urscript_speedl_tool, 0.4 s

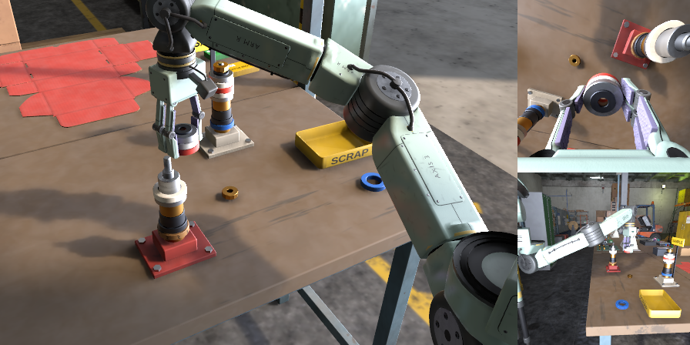R -127 518 824, 0 100 0, -67 0 -74, 55. Camera 687, 1 58 81, 100 -2 0

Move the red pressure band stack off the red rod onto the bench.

speedl(in_tool([-0.018, -0.025, 0.221, 0.00, 0.00, 0.00]), a=5)
rq_move(153)
